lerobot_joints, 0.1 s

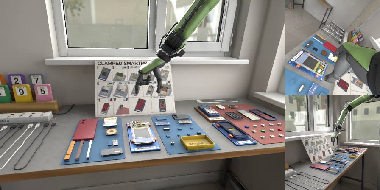R joints -53 70 81 9 70, 247 -545 175, 0 0 -100, 100 0 0, 50, tips 15 3 124, 15 94 125, 6 44 74, -10 40 67. Torso joints 919. Base. Camera 383 94 375, -16 -93 -32, -99 17 2
{"j1.pos": -52.6, "j2.pos": 69.8, "j3.pos": 80.7, "j4.pos": 9.0, "j5.pos": 69.9, "grip.pos": 52, "thumb_x.pos": 15.0, "thumb_y.pos": 3.4, "thumb_z.pos": 123.7, "index_x.pos": 15.1, "index_y.pos": 93.8, "index_z.pos": 125.4, "middle_x.pos": 5.8, "middle_y.pos": 43.5, "middle_z.pos": 74.3, "ring_x.pos": -9.5, "ring_y.pos": 40.5, "ring_z.pos": 66.5, "t1.pos": 919.3, "forward.pos": 0.0, "left.pos": 0.0, "turn_left.pos": 0.0}

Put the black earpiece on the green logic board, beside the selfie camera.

{"j1.pos": -52.0, "j2.pos": 64.4, "j3.pos": 79.5, "j4.pos": 10.3, "j5.pos": 64.7, "grip.pos": 39, "thumb_x.pos": 15.5, "thumb_y.pos": 12.7, "thumb_z.pos": 111.2, "index_x.pos": 15.6, "index_y.pos": 81.1, "index_z.pos": 111.8, "middle_x.pos": 5.7, "middle_y.pos": 43.5, "middle_z.pos": 74.2, "ring_x.pos": -9.6, "ring_y.pos": 40.4, "ring_z.pos": 67.1, "t1.pos": 919.3, "forward.pos": 0.0, "left.pos": 0.0, "turn_left.pos": 0.0}
